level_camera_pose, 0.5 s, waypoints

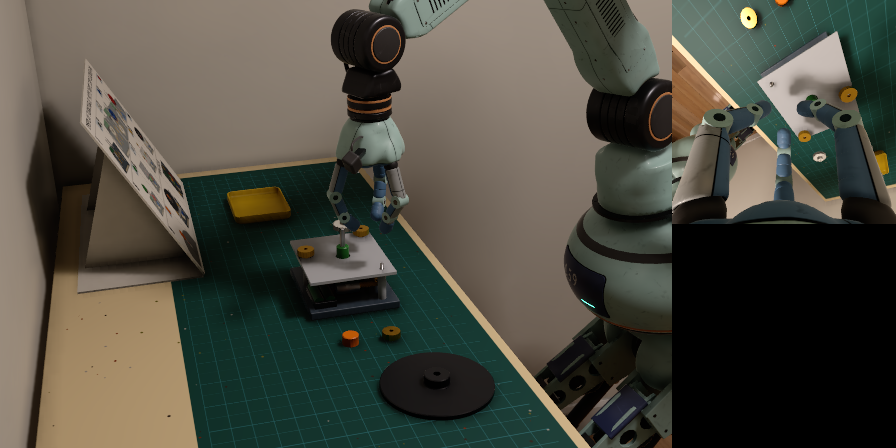R 35 494 1164, 1 100 1, -68 0 73, 35, tips 0 -25 147, 22 13 147, -22 13 146. Base. Camera 621, -1 40 92, 100 3 0
R509624541501600501432500573035t500500500i500500500m500500500 B500500500

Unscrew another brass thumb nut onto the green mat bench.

R506621556501600500530499596035
